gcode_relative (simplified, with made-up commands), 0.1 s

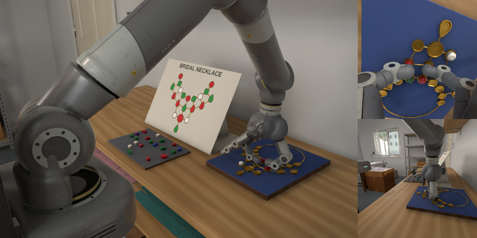R 648 -18 831, -1 6 -100, -18 98 6, 12, tips 0 -17 154, 30 124 158, 0 18 160, -30 124 157. Camera -101 -518 1324, 60 72 -36, 76 -65 -3

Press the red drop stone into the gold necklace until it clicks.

G91 G1 X0.0 Y0.0 Z0.0 A0.0 B0.0 C0.0 S17.3
